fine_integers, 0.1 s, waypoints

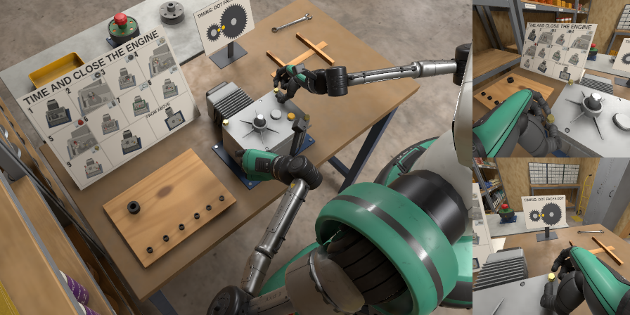R 517 -94 1001, 30 48 -82, 85 -53 -1, 12, tips 18 28 107, 18 66 107, 7 44 74, -10 40 66, -22 40 59. L 391 84 1000, 42 -39 -82, -69 -72 0, 11, tips 18 -28 107, 17 -66 107, 6 -44 74, -10 -40 66, -21 -39 59. Base. Camera 5 471 1926, 39 -32 -87, -63 -78 0
51719,-9381,100098,-24062,-13288,-7450,1225,1811,2763,10685,1772,6607,10741,665,4368,7441,-971,4014,6590,-2157,3958,5926,39078,8403,100006,26004,-10439,8228,1125,1787,-2841,10666,1743,-6567,10737,607,-4365,7416,-1011,-3982,6608,-2124,-3914,5946,0,0,0

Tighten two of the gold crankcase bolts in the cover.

51738,-9318,100135,-24119,-13242,-7421,493,1711,3263,10585,1772,6107,10741,666,4373,7366,-975,4014,6602,-2139,3960,5931,38978,8446,99833,26025,-10453,8121,443,1787,-3341,10666,1843,-6167,10837,603,-4371,7432,-1019,-4004,6546,-2087,-3941,5899,0,37,5
